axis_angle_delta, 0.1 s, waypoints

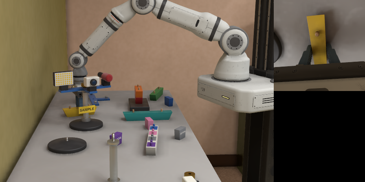R 619 -333 24, 0 0 -100, -6 -100 0, 35. Base. Camera 1187 1431 533, -42 -88 -22, -90 43 0

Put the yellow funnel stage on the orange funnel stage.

position: 0.0 0.0 -0.2; rotation: -0.51 -0.85 0.15 0.2; gripper: 0.0
base: -0.1 0.0 0.0
